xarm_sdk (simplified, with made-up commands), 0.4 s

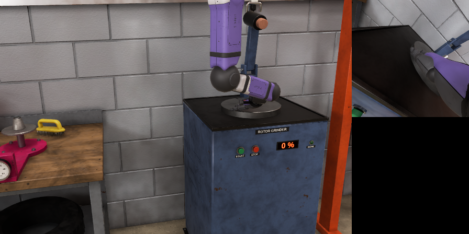R -71 -369 864, 4 -17 -98, 39 -90 17, 27, tips 55 104 74, 26 140 92, 7 152 94, -19 141 93, -40 121 80. Base. Camera -7 1119 1338, 16 -94 -29, -99 -16 -3
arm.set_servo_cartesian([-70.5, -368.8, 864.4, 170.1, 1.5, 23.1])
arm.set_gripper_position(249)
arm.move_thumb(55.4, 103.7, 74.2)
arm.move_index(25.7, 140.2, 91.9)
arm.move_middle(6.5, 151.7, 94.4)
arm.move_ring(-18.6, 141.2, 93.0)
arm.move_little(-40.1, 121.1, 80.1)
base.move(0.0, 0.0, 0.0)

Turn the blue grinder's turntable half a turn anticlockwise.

arm.set_servo_cartesian([-121.1, -340.5, 846.4, 176.9, 0.2, 25.1])
arm.set_gripper_position(120)
arm.move_thumb(55.2, 103.8, 74.3)
arm.move_index(22.5, 126.9, 105.3)
arm.move_middle(-5.5, 121.2, 118.9)
arm.move_ring(-15.2, 128.7, 105.5)
arm.move_little(-40.1, 121.4, 80.0)
